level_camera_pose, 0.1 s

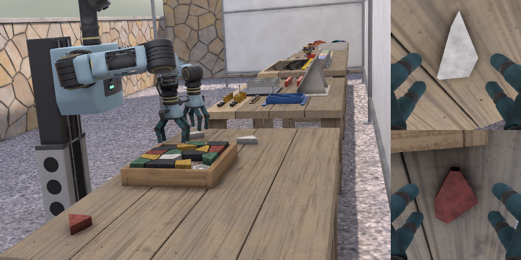R -112 411 1787, 0 100 0, -93 0 36, 78, tips 19 -47 131, 19 47 131, -19 47 131, -19 -48 131. L -26 411 2010, 0 100 0, -61 0 79, 73, tips 19 44 131, 19 -44 131, -19 -44 131, -19 45 131. Base. Camera 464, -2 21 98, 100 7 0
R472603697500600500407500536078t500500500i500500500m500500500r500500500 L493603753500600500439500579073t500500500i500500500m500500500r500500500 B500500500

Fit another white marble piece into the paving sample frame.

R472604697500600500407500537077t500503500i500498500m500498500r500502500 L494603753500600500439500579073
